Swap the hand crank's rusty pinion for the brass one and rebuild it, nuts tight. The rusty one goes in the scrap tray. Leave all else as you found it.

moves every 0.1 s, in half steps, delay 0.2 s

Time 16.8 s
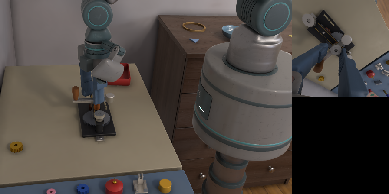C531 R480639470504600495562494422036e531498492

R486496508500614500500
R488496510500612500500
R490498512500606502484
R496498512500568502500
R502498508500520500500
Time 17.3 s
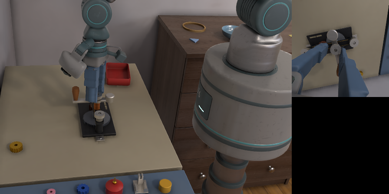C531 R476639472498600493467493406036e531498493

R508496500500458500500
R510496492500412500500
R514496490500390500500
R516496492500386500492
R516496496500386500500
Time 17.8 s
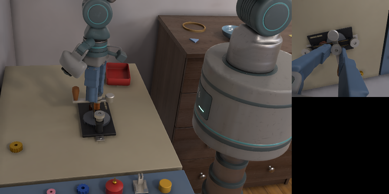C531 R476639472499600493486493401027e531497493

R518496500500386500500
R518496504500388500500
R516496506500394500510
R512498504500432500509
R508498502500474500500
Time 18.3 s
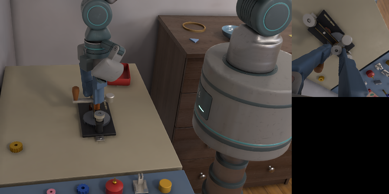C531 R481639471505600495576493436027e531498492

R506498500500496500500
hold
hold
hold
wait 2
R494496498500546500500
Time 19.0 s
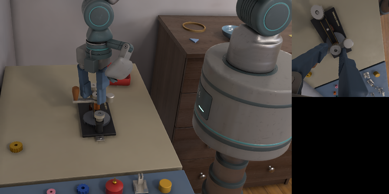C531 R482639471506600497588493453036e531498491

R488494496500592500500
R484494498500612500500
R484496502500612500500
R484498506500614500500
R484498508500614502500
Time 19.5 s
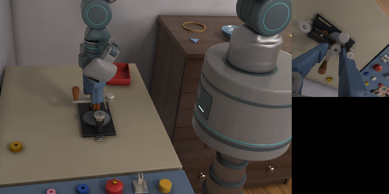C531 R479638470503600494545493411036e531498492

R488498510500612502500
R490498512500604502484
R496498512500568500500
R502496508500520500500
R506496498500460502500
